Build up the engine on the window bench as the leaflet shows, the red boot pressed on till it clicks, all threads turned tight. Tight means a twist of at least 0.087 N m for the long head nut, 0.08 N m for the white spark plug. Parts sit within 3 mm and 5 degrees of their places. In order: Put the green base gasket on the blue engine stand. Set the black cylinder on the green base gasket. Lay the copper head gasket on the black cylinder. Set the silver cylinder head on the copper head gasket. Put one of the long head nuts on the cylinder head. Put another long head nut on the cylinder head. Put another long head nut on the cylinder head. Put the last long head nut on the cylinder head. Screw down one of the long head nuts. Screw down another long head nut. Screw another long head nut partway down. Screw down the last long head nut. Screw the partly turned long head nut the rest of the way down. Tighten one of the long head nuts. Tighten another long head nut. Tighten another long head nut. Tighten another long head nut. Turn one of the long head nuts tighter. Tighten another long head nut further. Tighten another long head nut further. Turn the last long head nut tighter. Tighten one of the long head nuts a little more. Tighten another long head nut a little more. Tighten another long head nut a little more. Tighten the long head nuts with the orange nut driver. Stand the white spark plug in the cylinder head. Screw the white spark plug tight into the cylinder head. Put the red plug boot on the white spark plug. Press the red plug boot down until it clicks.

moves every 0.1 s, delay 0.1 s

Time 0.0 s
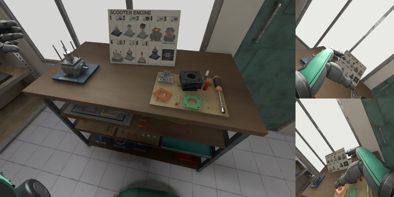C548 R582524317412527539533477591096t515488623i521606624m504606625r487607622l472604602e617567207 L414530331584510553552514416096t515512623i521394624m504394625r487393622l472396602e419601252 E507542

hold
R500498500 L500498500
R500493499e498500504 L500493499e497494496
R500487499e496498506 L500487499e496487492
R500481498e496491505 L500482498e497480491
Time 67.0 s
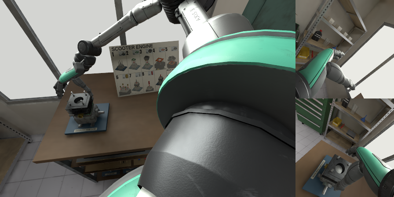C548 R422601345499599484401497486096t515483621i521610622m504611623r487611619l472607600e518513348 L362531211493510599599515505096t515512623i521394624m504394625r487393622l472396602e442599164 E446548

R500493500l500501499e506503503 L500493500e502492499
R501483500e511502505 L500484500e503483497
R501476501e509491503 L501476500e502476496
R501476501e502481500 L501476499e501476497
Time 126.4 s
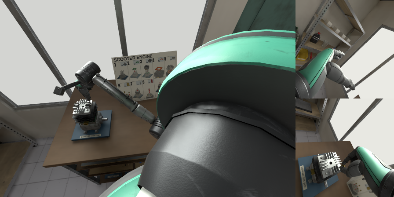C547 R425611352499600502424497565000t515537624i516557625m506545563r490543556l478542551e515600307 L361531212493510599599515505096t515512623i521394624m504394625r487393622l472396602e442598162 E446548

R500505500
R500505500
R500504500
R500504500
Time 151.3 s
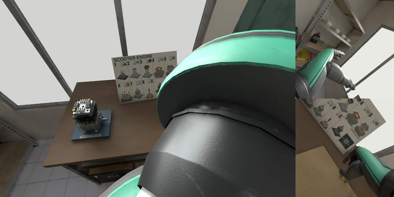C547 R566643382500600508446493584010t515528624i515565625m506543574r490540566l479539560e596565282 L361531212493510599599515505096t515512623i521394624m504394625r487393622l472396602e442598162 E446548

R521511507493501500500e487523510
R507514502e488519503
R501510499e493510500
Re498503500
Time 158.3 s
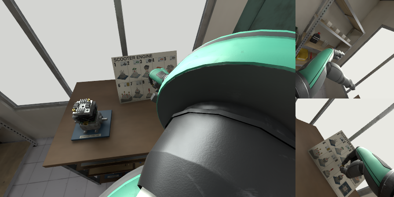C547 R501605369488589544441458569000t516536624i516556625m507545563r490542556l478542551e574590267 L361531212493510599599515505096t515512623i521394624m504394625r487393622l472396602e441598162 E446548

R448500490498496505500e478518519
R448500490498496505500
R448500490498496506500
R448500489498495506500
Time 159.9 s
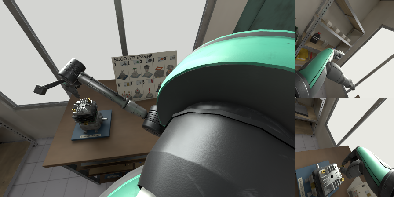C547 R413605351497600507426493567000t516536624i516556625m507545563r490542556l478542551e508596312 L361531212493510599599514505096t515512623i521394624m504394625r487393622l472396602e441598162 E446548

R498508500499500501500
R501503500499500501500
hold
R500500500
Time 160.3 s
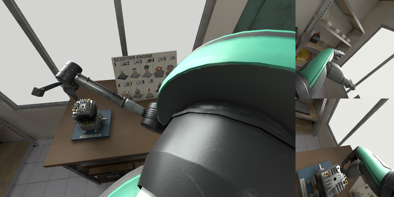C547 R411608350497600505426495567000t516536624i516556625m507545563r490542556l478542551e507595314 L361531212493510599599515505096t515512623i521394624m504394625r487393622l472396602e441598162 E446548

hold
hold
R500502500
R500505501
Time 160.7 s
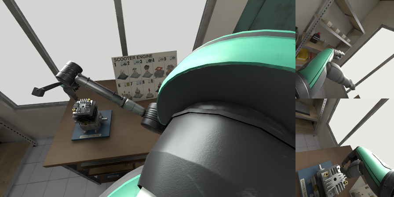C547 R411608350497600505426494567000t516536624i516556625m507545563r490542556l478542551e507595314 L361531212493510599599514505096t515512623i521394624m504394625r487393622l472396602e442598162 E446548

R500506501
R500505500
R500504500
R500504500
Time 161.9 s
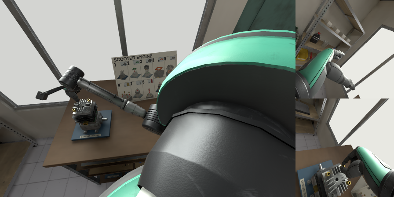C547 R411613351497600505426494567000t515537623i516556626m507545563r490542556l478542551e508596313 L361531212493510599599515505096t515512623i521394624m504394625r487393622l472396602e441598162 E446548

hold
hold
Rt503508498i502490496
Rt501503499i500496498
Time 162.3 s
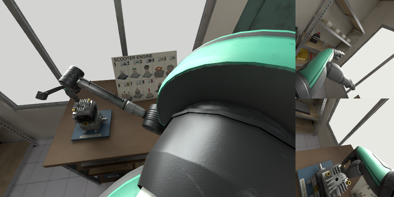C547 R411613351497600505426495567000t515536623i516556626m507545563r490542556l478542551e508596313 L361531212493510599599515505096t515512623i521394624m504394625r487393622l472396602e441598162 E446548

Rt500499500i500501500
hold
Rt500498500i500501500
Rt500497500i500501499
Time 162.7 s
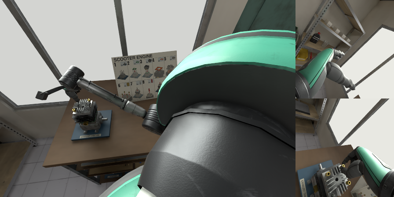C547 R411613351497600505426495567001t514536623i516558626m507545563r490542556l478542551e508596313 L361531212493510599599515505096t515512623i521394624m504394625r487393622l472396602e441598162 E446548

R500500500t500494500i499504499m500500501
Rt501491501i499506499m500501503r500498503l500499501
Rt501490502m500498507r500498506l501498505
Rt501489502i499502500m500498508r500499505l500498504
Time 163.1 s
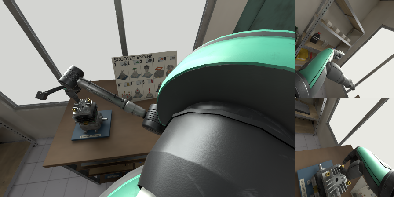C547 R411613351497600505426494567005t514534623i516563625m507546565r490541557l478541551e508596313 L361531212493510599599515505096t515512623i521394624m504394625r487393622l472396602e441598162 E446548

Rt501488503i500500501r500500503l501498504
R501496498t501488502m500501503r500500502l500499505
R502490498t501487502m500500502r500500502
R502488498t502488502m499500502r500500502
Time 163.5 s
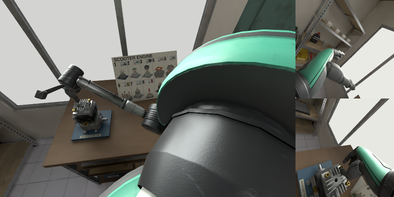C547 R411611351497600505426494567009t514530624i515564626m507544572r490541562l479539557e508595313 L361531212493510599599515505096t515512623i521394624m504394625r487393622l472396602e442598162 E446548

R501487499t501497501r500500502
R500491500t500507500m500500502r500500502
Rt499509499m500500501r500500502
hold
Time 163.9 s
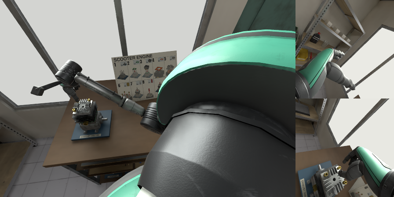C547 R411607351497600505426494567014t516525625i516564626m506543574r490541565l478539559e506595314 L361531212493510599599515505096t515512623i521394624m504394625r487393622l472396602e441598162 E446548

hold
R510494505502501502500t500499500i500501500
R521488511504502504500t500499500
R532483516506503506500
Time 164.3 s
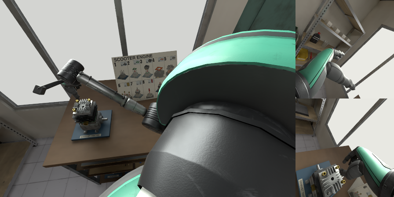C547 R414606352495600507426492567010t515529624i516564626m506543574r490541566l478539559e508595314 L361531212493510599599514505096t515512623i521394624m504394625r487393622l472396602e442598162 E446548

R540479520508503507500
R544477522509503507500
R545476522509504507500
R546477522509504507500
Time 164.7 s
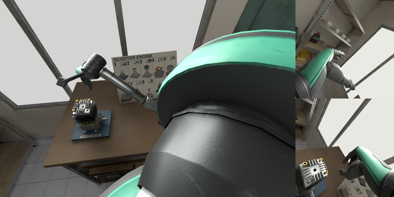C547 R430597361485597519431476569011t515528624i516565626m506543574r490541566l478539559e523597315 L361531212493510599599515505096t515512623i521394624m504394625r487393622l472396602e441598162 E446548

R547478521510504507500
R548480520510504508500
R549483519509504507500
R551486518507504503500
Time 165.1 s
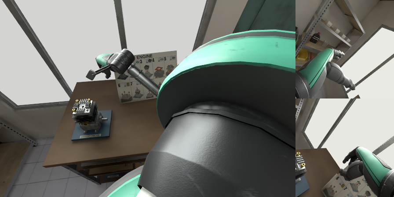C547 R450587371475591533439459568011t515528624i516565626m506543574r490541566l478539559e542598313 L361531212493510599599515505096t515512623i521394624m504394625r487393622l472396602e441598162 E446548

R551489516504505500500
R552493515503505497500
R552495514502505496500
R553497512501506495500
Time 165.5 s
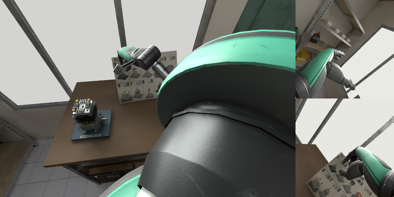C547 R473583378478589541443454569011t515528624i516565626m506543574r490541566l478539559e558596306 L361531212493510599599515505096t515512623i521394624m504394625r487393622l472396602e441598162 E446548

R553500511501506495500
R553501510501505495500
R554500510501505495500
R554500511501506495500
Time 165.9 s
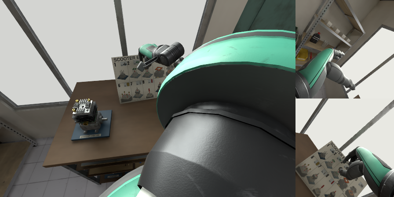C547 R496582383487589543446457572011t515528624i516565626m506543574r490541566l478539559e568593297 L361531212493510599599515505096t515512623i521394624m504394625r487393622l472396602e441598162 E446548

R553503510501506496500
R553507509502506496500e515493475
R553512508501506495500e514492474
R551518506498505496500
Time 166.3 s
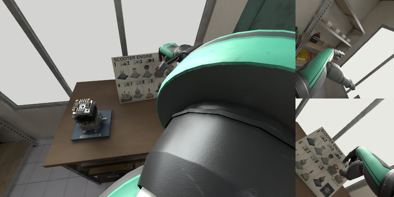C547 R519584388496589546450458576011t515528624i516565626m506543574r490541566l478539559e575590287 L361531212493510599599515505096t515512623i521394624m504394625r487393622l472396602e441598162 E446548

R549523504495504498500
R546529503492504499500
R543533502490503500500
R539537500490503501500
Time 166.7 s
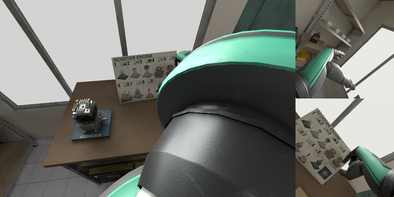C547 R540596389501593538453467582011t515528624i516565626m506543574r490541566l478539559e580587278 L361531212493510599599515505096t515512623i521394624m504394625r487393622l472396602e441598162 E446548

R536540499490503501500
R536541498490503500500
R536542498490503500500
R535542498490503500500
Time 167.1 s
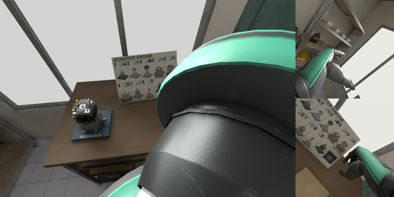C547 R556613388501597523457479588011t515528624i516565626m506543574r490541566l478539559e582584275 L361531212493510599599515505096t515512623i521394624m504394625r487393622l472396602e441598162 E446548

R535542498491502501500
R535542498491502501500
R535541498490503500500
R531539499491503500500
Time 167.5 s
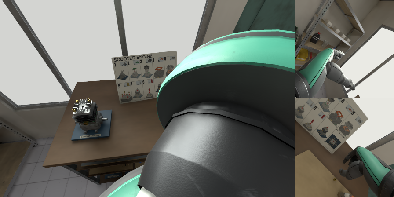C547 R572632387500600509460492591011t515528624i516565626m506543574r490541566l478539559e583583277 L361531212493510599599515505096t515512623i521394624m504394625r487393622l472396602e441598162 E446548

R526536499492502500500
R515528499
R505520499
R501511499
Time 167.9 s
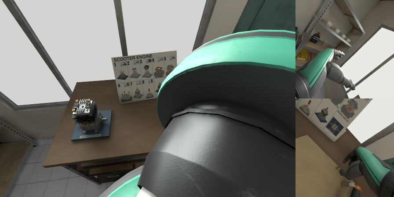C547 R581646386500600500462500593011t515528624i516565626m506543574r490541566l478539559e583583283 L361531212493510599599515505096t515512623i521394624m504394625r487393622l472396602e441598162 E446548

hold
hold
hold
R500500501
R500502501
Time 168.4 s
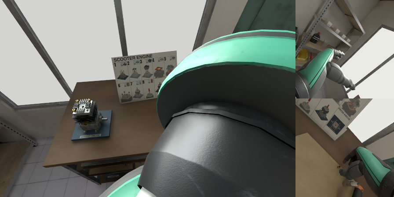C547 R581648386500600500462500593011t515528624i516565626m506543574r490541566l478539559e582584283 L361531212493510599599515505096t515512623i521394624m504394625r487393622l472396602e441598162 E446548

R499504502
R499505502
R500505501500501500500
R500506501
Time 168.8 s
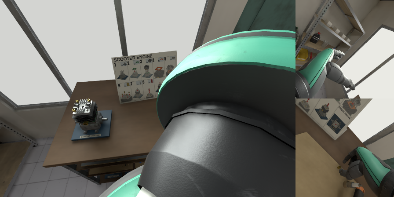C547 R581650387500600500462500593011t515528624i516565626m506543574r490541566l478539559e582585284 L361531212493510599599515505096t515512623i521394624m504394625r487393622l472396602e441598162 E446548

R500506501
R500505502
R500505501
R499504500
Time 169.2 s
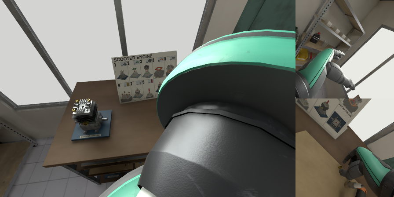C547 R581652387500600500463500593011t515528624i516565626m506543574r490541566l478539559e581585285 L361531212493510599599515505096t515512623i521394624m504394625r487393622l472396602e441598162 E446548

R500504500
R500505500
R500505500
R500504500
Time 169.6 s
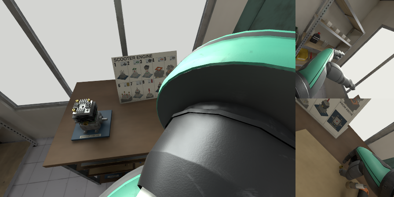C547 R581654387500600500463500593011t515528624i516565626m506543574r490541566l478539559e580586285 L361531212493510599599515505096t515512623i521394624m504394625r487393622l472396602e441598162 E446548

R500504500
R500505500
R500505500
R500504500
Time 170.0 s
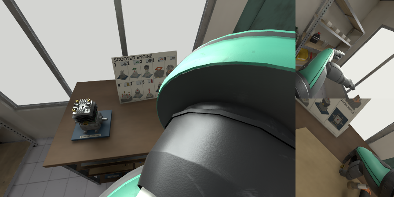C547 R581656387500600500463500593011t515528624i516565626m506543574r490541566l478539559e580586286 L361531212493510599599515505096t515512623i521394624m504394625r487393622l472396602e441598162 E446548

R500500500
hold
hold
hold
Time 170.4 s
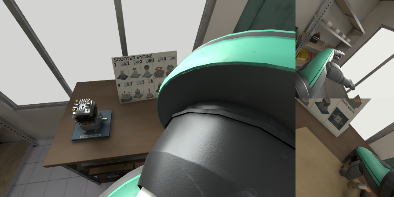C547 R581656387500600500463500593011t515528624i516565626m506543574r490541566l478539559e580587286 L361531212493510599599515505096t515512623i521394624m504394625r487393622l472396602e441598162 E446548

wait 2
R499497499t500502500i500497500
R499495498t500505500i500494500
R500496499t500505500i500494500
Rt500505500i501493500
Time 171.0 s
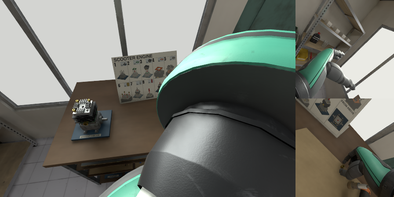C547 R580655387500600500463500593008t515530624i516562626m506543574r490541566l478539559e580586285 L361531212493510599599515505096t515512623i521394624m504394625r487393622l472396602e441598162 E446548

Rt500504500i501494500
Rt500504500i501493500
Rt500501499i500496499
Rt500505498i500494497m500500499
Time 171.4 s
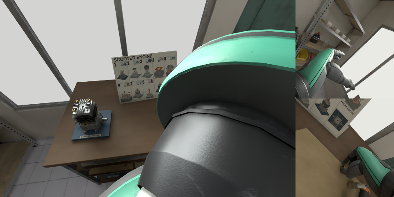C547 R581655387500600500463500593001t515534625i516556627m506543574r490541566l478539559e580586285 L361531212493510599599515505096t515512623i521394624m504394625r487393622l472396602e441598162 E446548

Rt501510497i501490496m500500497r500500497l501501498
Rt501513496i502489496
R500499500m500500497r500500497l501501497
R500495500m500500497r500500497
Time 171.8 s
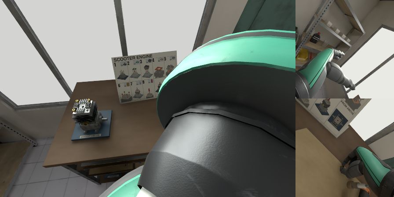C547 R581655387500600500463500593000t515534624i516555626m506544572r490541564l479540558e580586285 L361531212493510599599515505096t515512623i521394624m504394625r487393622l472396602e441598162 E446548

R500490500i502488496m500500497l500500498
R500486500m500500497r500500497l500500498
R500485500
R500485500m500500497r500500497l500501498
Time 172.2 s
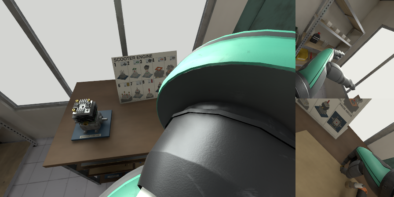C547 R581651387500600500463500593000t515535624i516555626m506544568r490541561l479540555e581585284 L361531212493510599599515505096t515512623i521394624m504394625r487393622l472396602e441598162 E446548

R500487500
R500492500m500500497r500501497l500501498
hold
Rt502511497m500501498l500501498
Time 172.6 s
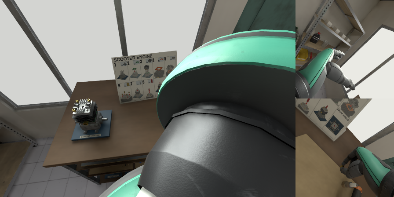C547 R581646387500600500463500593000t515535624i516555626m506544565r490541558l478541553e583584283 L361531212493510599599515505096t515512623i521394624m504394625r487393622l472396602e441598162 E446548

Rm500501498r499501499
R498498500
R491491500502499500500
R483482499505499500500
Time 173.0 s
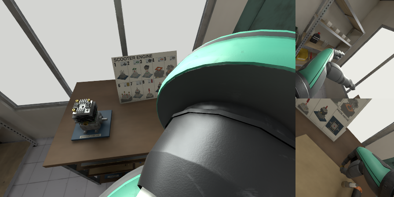C547 R580646387500600500463500593000t515534624i516554626m506545563r490542556l478542551e583584283 L361531212493510599599515505096t515512623i521394624m504394625r487393622l472396602e441598162 E446548

R475472499508498499500
R468465499509497499500
R463462499510497499500
R462461499511497499500
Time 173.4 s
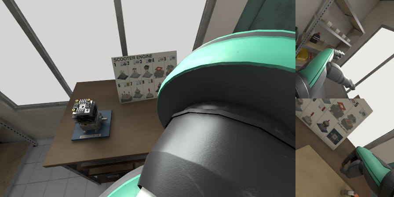C547 R570635387501599511460491591000t515534624i516554626m506545563r490542556l478542551e582584277 L361531212493510599599515505096t515512623i521394624m504394625r487393622l472396602e441598162 E446548

R462461499511497499500
R462461500511497499500
R460462499511497499500
R459463498511497499500
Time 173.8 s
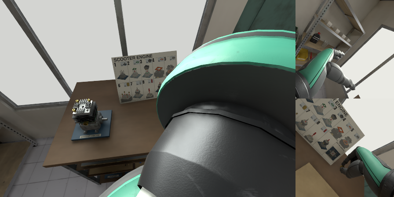C547 R554618387502596527456477587000t515534624i516554626m506545563r490542556l478542551e580586272 L361531212493510599599515505096t515512623i521394624m504394625r487393622l472396602e441598162 E446548

R457467496512497499500
R454471494511497500500
R452476493507496502500e497503505
R450481491503494503500e501500512
